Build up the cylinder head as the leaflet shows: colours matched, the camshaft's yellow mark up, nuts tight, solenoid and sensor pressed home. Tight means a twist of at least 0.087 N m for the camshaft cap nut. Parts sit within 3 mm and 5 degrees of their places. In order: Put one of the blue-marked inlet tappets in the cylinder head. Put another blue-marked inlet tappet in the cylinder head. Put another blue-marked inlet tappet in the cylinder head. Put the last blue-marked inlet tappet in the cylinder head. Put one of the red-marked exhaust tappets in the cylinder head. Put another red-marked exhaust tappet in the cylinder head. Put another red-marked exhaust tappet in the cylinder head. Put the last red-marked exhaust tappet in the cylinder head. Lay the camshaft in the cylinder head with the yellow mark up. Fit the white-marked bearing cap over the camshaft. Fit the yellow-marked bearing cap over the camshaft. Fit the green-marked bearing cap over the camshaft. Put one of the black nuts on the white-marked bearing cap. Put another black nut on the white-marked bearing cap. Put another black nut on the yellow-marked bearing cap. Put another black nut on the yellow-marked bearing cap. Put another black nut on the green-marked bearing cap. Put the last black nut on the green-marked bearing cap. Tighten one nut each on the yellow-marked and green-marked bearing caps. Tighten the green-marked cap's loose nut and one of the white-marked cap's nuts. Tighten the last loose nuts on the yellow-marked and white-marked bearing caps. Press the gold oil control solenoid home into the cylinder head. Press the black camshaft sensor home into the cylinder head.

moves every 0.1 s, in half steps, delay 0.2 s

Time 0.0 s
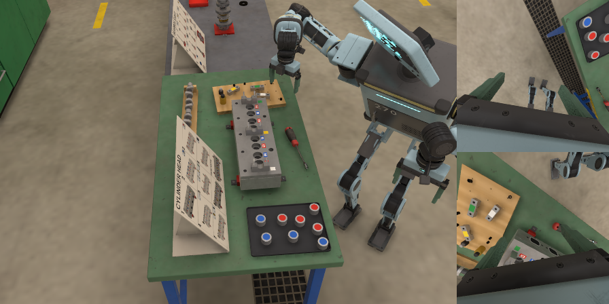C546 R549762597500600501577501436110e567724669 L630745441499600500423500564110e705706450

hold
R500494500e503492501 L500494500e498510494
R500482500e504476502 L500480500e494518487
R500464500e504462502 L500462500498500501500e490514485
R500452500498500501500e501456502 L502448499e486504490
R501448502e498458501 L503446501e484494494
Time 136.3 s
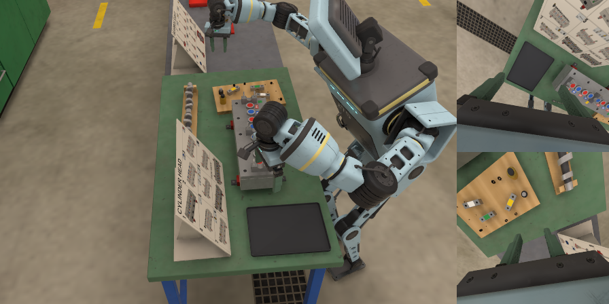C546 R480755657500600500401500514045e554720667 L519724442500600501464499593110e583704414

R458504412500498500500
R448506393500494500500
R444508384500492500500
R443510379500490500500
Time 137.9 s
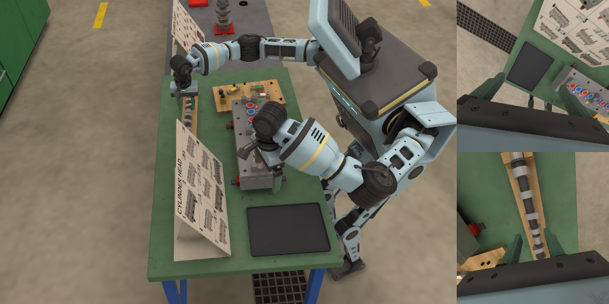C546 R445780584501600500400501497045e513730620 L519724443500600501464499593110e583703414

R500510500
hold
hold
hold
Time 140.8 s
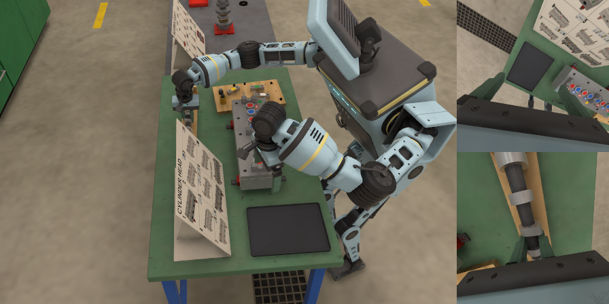C546 R445796584501600501400501497022e514737619 L519724443500600501464499593110e583704414

R514384503503500501500
R532394505501500502500
R555410507503500501500
R572422507
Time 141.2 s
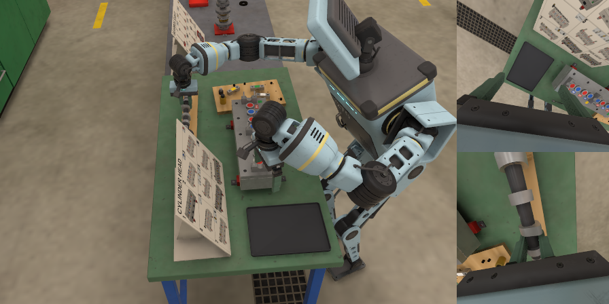C546 R446777585501600503400501497022e513728621 L519724443500600501464499593110e583703414

R583436502500498500500
R589442500
R591444492499496498500e531480549
R589452479e524474537
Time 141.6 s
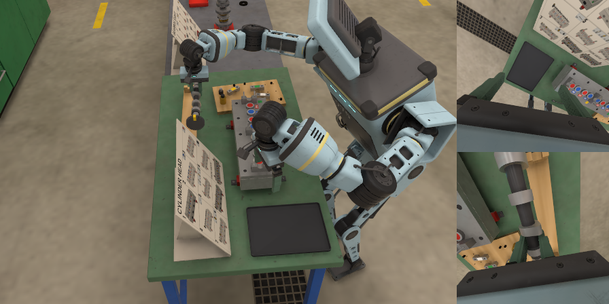C546 R460760587500600505400500497022e518724632 L519724443500600501464499593110e583703414

R586460459e512476518
R583470444e502474503
R574474431499496498500e492480488
R566478422e482480469
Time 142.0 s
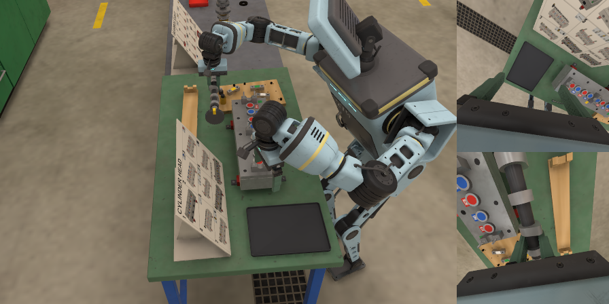C546 R479752583500600504400500497022e523720640 L519724443500600501464499593110e583703414

R561486416e478472460
R558488413e475472452
R556490412500496500500e472482444
R556490412e471486435
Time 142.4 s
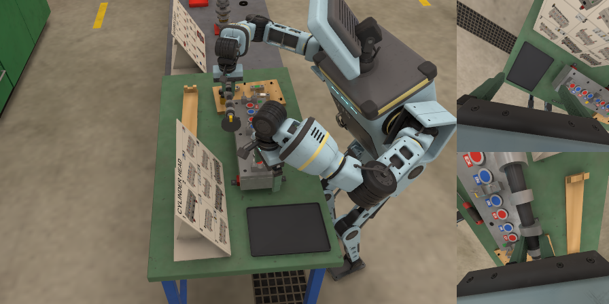C546 R493750568500600504400500496022e520715635 L519724443500600501464499593110e583703414

R556490412e472488430
R556490414e474490426
R554492418499496498500e479488430
R550494423e484486429
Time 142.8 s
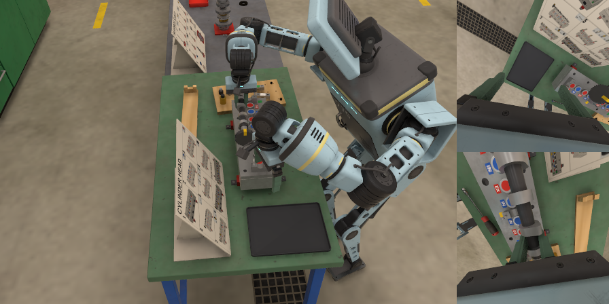C546 R504750550500600505400500495022e514712622 L519724443500600501464499593110e583703414

R541504439e488494443
R527520461e492506467
R514530481e495516482
R506524494e497514492
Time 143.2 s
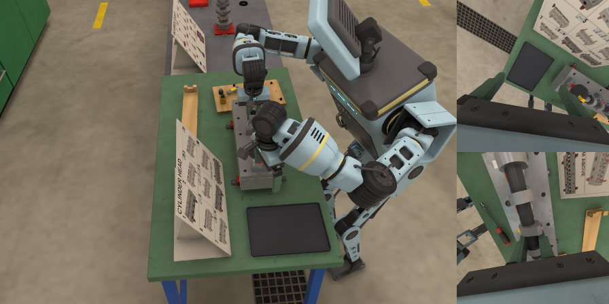C546 R514751534500600504400500493022e510711607 L519724442500600501464499593110e583703414

R502510499e499504496
R503500501e500500500
R501496502e500498500
Re500496500
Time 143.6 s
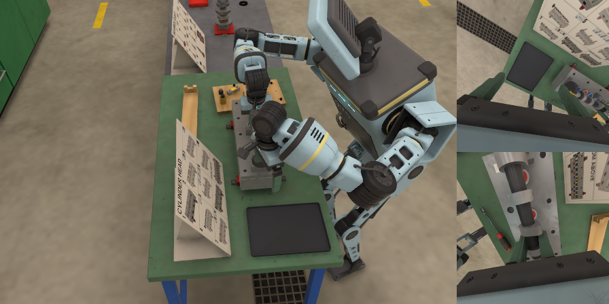C546 R516758532500600504400500493022e509714605 L519724443500600501464499593110e583703414

R500490500
hold
hold
hold
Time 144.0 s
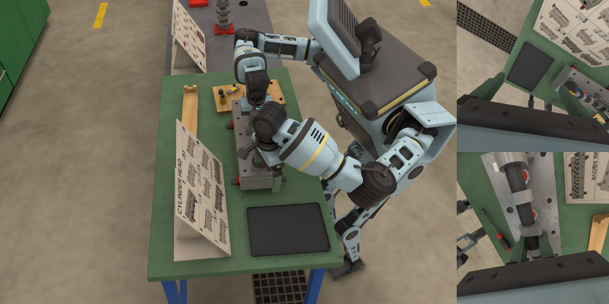C546 R516758532500600504400500493022e509715606 L519724443500600501464499593110e583704414

hold
hold
R503490501
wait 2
R502488499
hold
R502492499
R501500504498500501500
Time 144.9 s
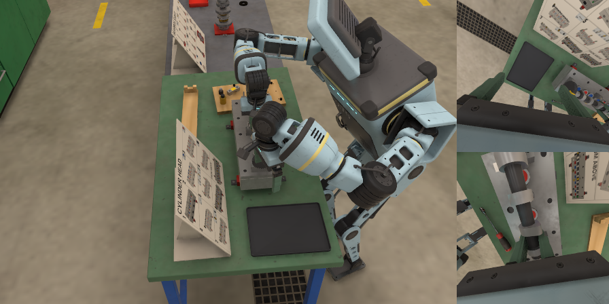C546 R516758532500600504400500493022e509715605 L519724443500600501464499593110e583704414

R500510507496500501500
R499518506
R501522502e499512503
R503524501e499508503
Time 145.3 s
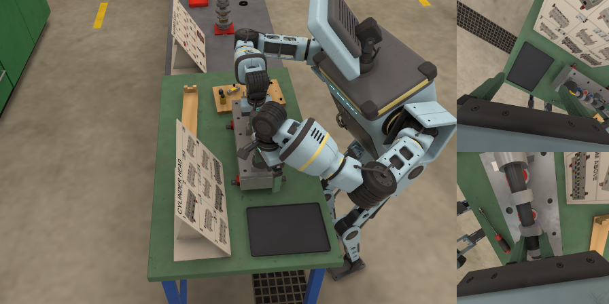C546 R516760532500600502400500493022e510716607 L519724442500600501464499593110e583704414

R503522501e500508500
R501520502e499512503
R501516502e500510500
R500510500e500504500
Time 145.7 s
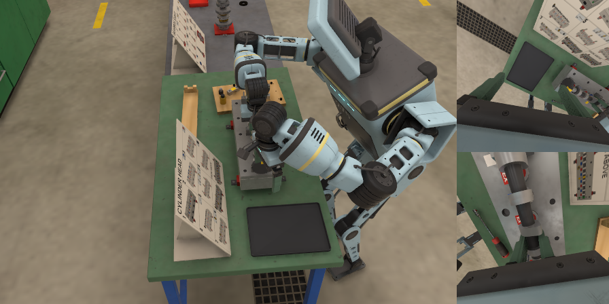C546 R516768533500600501400500493022e510720608 L519724442500600501464499593110e583703414

R502506499e499502503
R503504501e499502498
R503502501
R500498500
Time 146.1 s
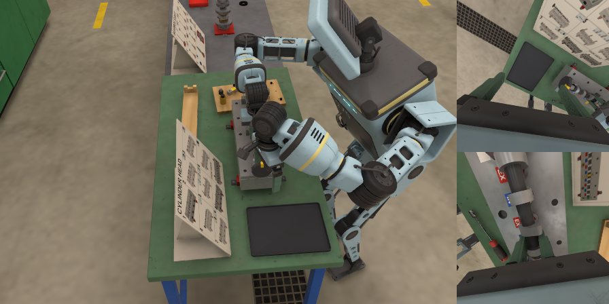C546 R516772533500600501400500493022e510722608 L519724443500600501464499593110e583703414

R500496500
R500496500
R503496501
R503496501
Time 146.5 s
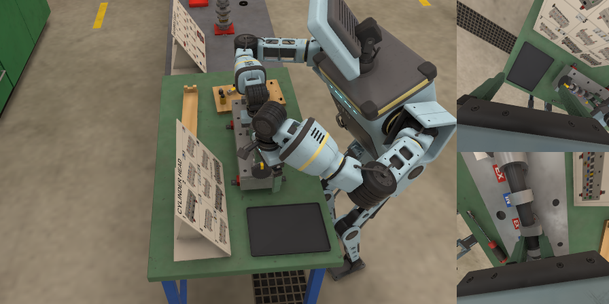C546 R516775533500600502400500493022e509723608 L519724443500600501464499593110e583704414

hold
hold
R502504499498500501540
R502504499498500501540
R503504501499500498540
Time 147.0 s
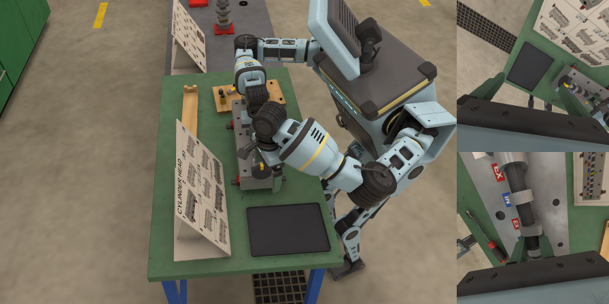C546 R516775533500600502400500493022e509723608 L519724443500600501464499593110e583704414

R501502502499500498535
hold
hold
hold
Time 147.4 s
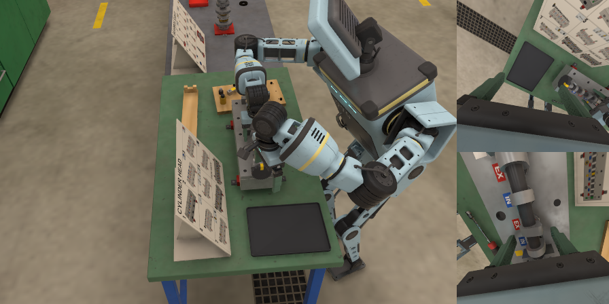C546 R516776533500600501400500493076e510724608 L519724443500600501464499593110e583704414

hold
R498490501
R498472501
R499448503e501466502
R501428509
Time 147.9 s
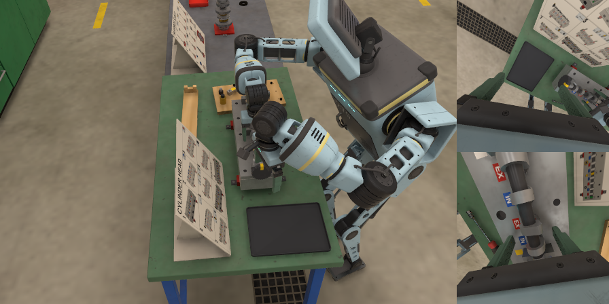C546 R516774533500600501400500493077e510724609 L519724443500600501464499593110e583704414

R503430534
R506450570500504500500
R509472603500506500500
R510488623500506500500
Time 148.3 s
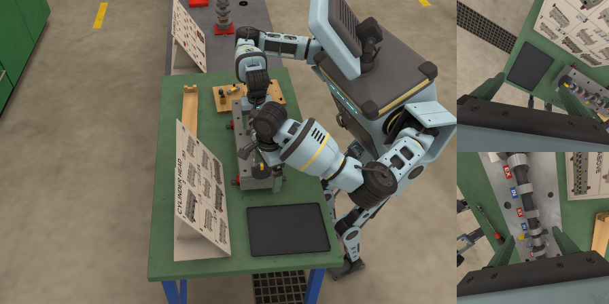C546 R517761538499600501400500494077e510716611 L519724442500600501464499593110e583703414

R511496632502506499500
R514500635502506499500
R512500634500506500500
R512500634500508500500
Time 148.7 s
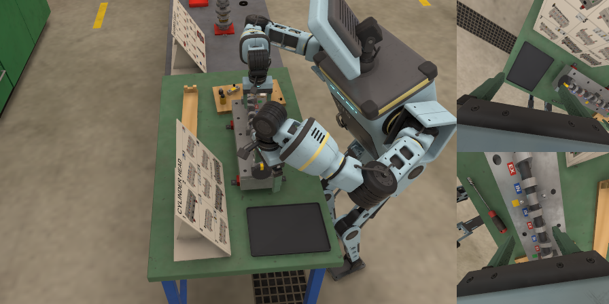C546 R519758564499600501400499499077e520717636 L519724443500600501464499593110e583704414

R515500634502508499500
R515500634502506499500
R519500632502506499500
R520500624503508501500e633510558
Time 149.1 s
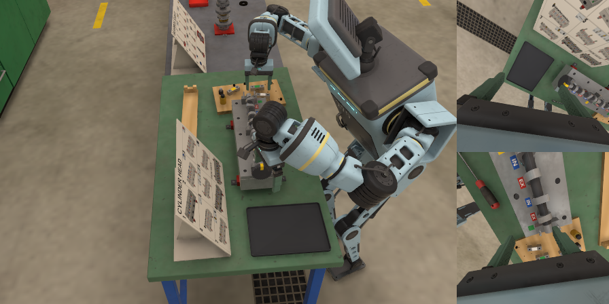C546 R521758589499600501400499503077e543719661 L519724443500600501464499593110e583703414

R520510609501506502500e620518540
R520530590500506500500
R518560570500506500500
R515590550
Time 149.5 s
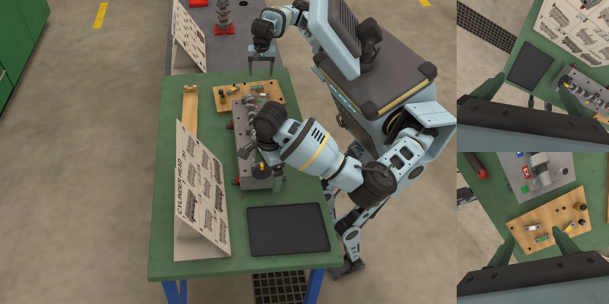C546 R526760618499600500400499508077e572722674 L519724443499600501464499593110e583704414

R510594529503502501500
R504586514e516498502
R502566506500502500500e506506501
R499544503
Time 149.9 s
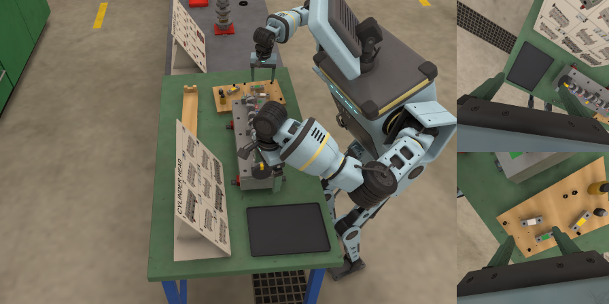C546 R529778627500600501401500511077e587722677 L519724443500600501464499593110e583704414

R500526500
R500512500
R500506500
hold
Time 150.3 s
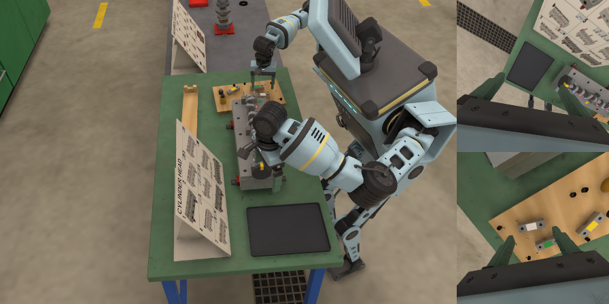C546 R529787628500600501401500512077e587722677 L519724443500600501464499593110e583704414

hold
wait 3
R502518496
R504534495
R504542495
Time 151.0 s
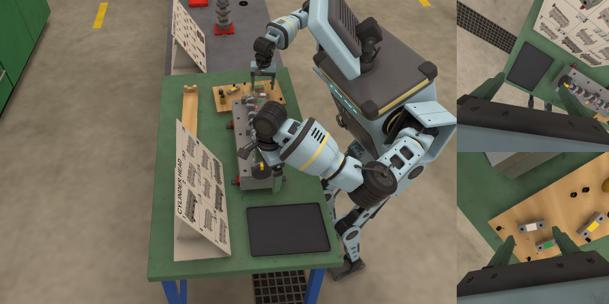C546 R529787628500600501401500512077e587722677 L519724443500600501464499593110e583703414

R502538496
R501530497
R500518500
R500508500
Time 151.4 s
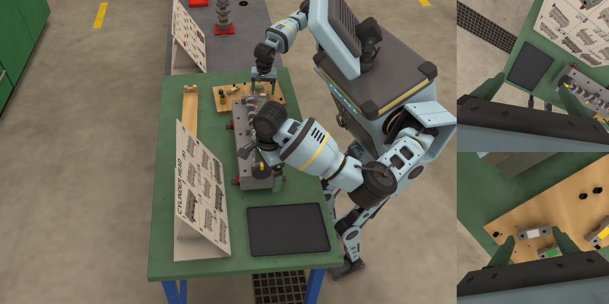C546 R529795627500600501401500512077e585722677 L519724443500600501464499593110e583704414

hold
hold
hold
hold
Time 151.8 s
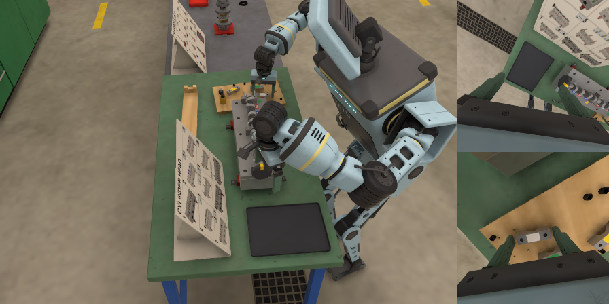C546 R529798627500600501401500512077e584722676 L519724443500600501464499593110e583703414

hold
R498500501
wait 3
R500500500500500500460
R500500500500500500460
R500500500500500500460
R500500500500500500490
R500490500500500500490
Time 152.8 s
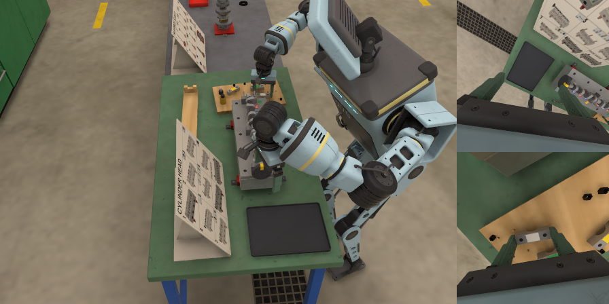C546 R529798627500600501401500512066e584722676 L519724443500600501464499593110e583703414

R500474500500500500490
R499448498e516506502
R499418498e517508501
R498396497500498500500e509508499
